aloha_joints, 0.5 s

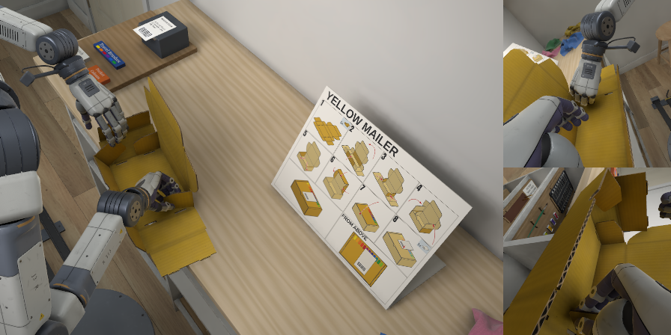R joints -22 22 -32 115 0 -34 -42, 354 -83 885, 57 -18 -80, 32 95 2, 0, tips 14 34 123, 21 47 125, 5 45 125, -11 44 121, -27 48 109. L joints 18 62 -58 131 64 -43 -22, 297 116 1002, -3 -11 -99, -22 97 -10, 85, tips 15 4 125, 21 -97 125, 4 -97 125, -13 -97 122, -28 -96 107. Torso joints 899. Base. Camera 72 -798 1907, 38 51 -77, 80 -60 0
[0.321, 1.076, -1.015, 2.283, 1.113, -0.755, -0.391, 0.89, 0.015, 0.004, 0.125, 0.021, -0.097, 0.125, 0.004, -0.097, 0.125, -0.013, -0.097, 0.122, -0.028, -0.096, 0.107, -0.376, 0.387, -0.566, 2.008, -0.008, -0.595, -0.736, 0.00, 0.014, 0.034, 0.123, 0.021, 0.047, 0.125, 0.005, 0.045, 0.125, -0.011, 0.044, 0.121, -0.027, 0.048, 0.109, 0.899, 0.000, 0.000, 0.000]

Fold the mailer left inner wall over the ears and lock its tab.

[0.086, 1.317, -0.880, 2.285, 1.094, -0.403, 0.038, 0.88, 0.015, 0.004, 0.125, 0.021, -0.097, 0.125, 0.004, -0.097, 0.125, -0.013, -0.097, 0.122, -0.028, -0.098, 0.106, -0.374, 0.387, -0.567, 2.001, -0.004, -0.597, -0.735, 0.00, 0.018, 0.071, 0.105, 0.017, 0.024, 0.112, 0.006, 0.032, 0.116, -0.011, 0.042, 0.120, -0.027, 0.048, 0.109, 0.899, 0.000, 0.000, 0.000]
